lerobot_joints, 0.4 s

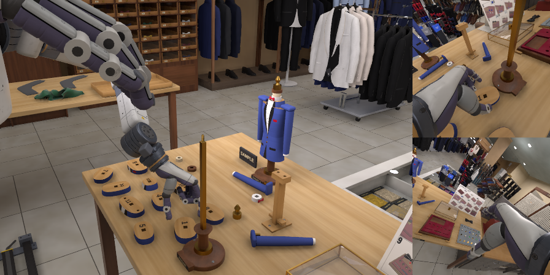R joints 112 99 -79 114 103 -65 -2, 448 -431 1367, 32 11 -94, 89 32 34, 96, tips 15 -12 123, 21 106 124, 4 106 125, -13 107 122, -28 104 102. L joints 59 44 -103 107 8 -47 118, 504 100 908, 6 -42 -91, -99 -14 0, 43, tips 15 -7 124, 15 -87 126, 7 -44 74, -10 -41 65, -21 -40 59. Torso joints 856. Camera 551 -670 1458, 1 92 -40, 100 -1 0
{"right_j1.pos": 111.8, "right_j2.pos": 99.5, "right_j3.pos": -78.7, "right_j4.pos": 114.2, "right_j5.pos": 103.2, "right_j6.pos": -64.6, "right_j7.pos": -2.1, "right_grip.pos": 100, "right_thumb_x.pos": 15.0, "right_thumb_y.pos": -12.0, "right_thumb_z.pos": 123.1, "right_index_x.pos": 21.1, "right_index_y.pos": 105.7, "right_index_z.pos": 124.2, "right_middle_x.pos": 4.0, "right_middle_y.pos": 106.3, "right_middle_z.pos": 125.3, "right_ring_x.pos": -12.5, "right_ring_y.pos": 106.7, "right_ring_z.pos": 121.6, "right_little_x.pos": -28.1, "right_little_y.pos": 104.4, "right_little_z.pos": 102.2, "left_j1.pos": 59.2, "left_j2.pos": 44.5, "left_j3.pos": -103.3, "left_j4.pos": 107.3, "left_j5.pos": 7.5, "left_j6.pos": -46.8, "left_j7.pos": 118.1, "left_grip.pos": 45, "left_thumb_x.pos": 14.6, "left_thumb_y.pos": -7.1, "left_thumb_z.pos": 124.4, "left_index_x.pos": 15.2, "left_index_y.pos": -86.6, "left_index_z.pos": 125.7, "left_middle_x.pos": 6.6, "left_middle_y.pos": -43.6, "left_middle_z.pos": 74.0, "left_ring_x.pos": -10.2, "left_ring_y.pos": -40.8, "left_ring_z.pos": 65.4, "left_little_x.pos": -21.1, "left_little_y.pos": -39.5, "left_little_z.pos": 59.1, "t1.pos": 855.9}

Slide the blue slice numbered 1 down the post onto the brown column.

{"right_j1.pos": 111.8, "right_j2.pos": 99.5, "right_j3.pos": -78.7, "right_j4.pos": 114.3, "right_j5.pos": 103.2, "right_j6.pos": -64.6, "right_j7.pos": -2.1, "right_grip.pos": 100, "right_thumb_x.pos": 14.9, "right_thumb_y.pos": -12.0, "right_thumb_z.pos": 123.1, "right_index_x.pos": 21.1, "right_index_y.pos": 105.6, "right_index_z.pos": 124.2, "right_middle_x.pos": 3.9, "right_middle_y.pos": 106.3, "right_middle_z.pos": 125.3, "right_ring_x.pos": -12.6, "right_ring_y.pos": 106.7, "right_ring_z.pos": 121.6, "right_little_x.pos": -28.1, "right_little_y.pos": 104.4, "right_little_z.pos": 102.2, "left_j1.pos": 56.1, "left_j2.pos": 42.2, "left_j3.pos": -103.9, "left_j4.pos": 101.9, "left_j5.pos": 3.3, "left_j6.pos": -44.0, "left_j7.pos": 120.9, "left_grip.pos": 37, "left_thumb_x.pos": 15.3, "left_thumb_y.pos": -13.3, "left_thumb_z.pos": 124.4, "left_index_x.pos": 15.2, "left_index_y.pos": -82.6, "left_index_z.pos": 125.7, "left_middle_x.pos": 6.6, "left_middle_y.pos": -43.1, "left_middle_z.pos": 73.7, "left_ring_x.pos": -10.2, "left_ring_y.pos": -40.8, "left_ring_z.pos": 65.1, "left_little_x.pos": -21.5, "left_little_y.pos": -39.5, "left_little_z.pos": 58.4, "t1.pos": 856.1}
